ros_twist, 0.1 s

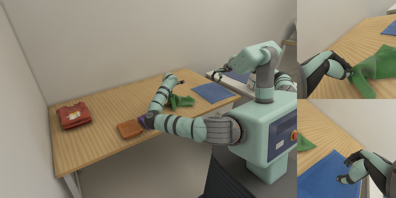R 589 -290 907, 0 18 -98, 100 1 0, 38, tips 13 14 105, 18 65 105, 3 64 105. L 636 89 885, -4 -24 -97, -99 13 0, 0, tips 14 -31 105, 18 -44 106, 4 -43 104. Base. Camera -200 691 1523, 74 -38 -55, -48 -88 -4

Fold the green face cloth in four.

right_twist: {linear: {x: 0.000, y: 0.000, z: 0.000}, angular: {x: 0.00, y: 0.00, z: 0.00}}
right_gripper: {position: 0.038}
right_thumb: {thumb_x: 0.000, thumb_y: 0.000, thumb_z: 0.000}
right_index: {index_x: 0.000, index_y: 0.000, index_z: 0.000}
right_middle: {middle_x: 0.000, middle_y: 0.000, middle_z: 0.000}
left_twist: {linear: {x: 0.006, y: 0.062, z: -0.080}, angular: {x: 0.00, y: 0.00, z: 0.00}}
left_gripper: {position: 0.000}
left_thumb: {thumb_x: 0.000, thumb_y: 0.000, thumb_z: 0.000}
left_index: {index_x: 0.000, index_y: 0.000, index_z: 0.000}
left_middle: {middle_x: 0.000, middle_y: 0.000, middle_z: 0.000}
cmd_vel: {linear: {x: 0.000, y: 0.000}, angular: {z: 0.00}}
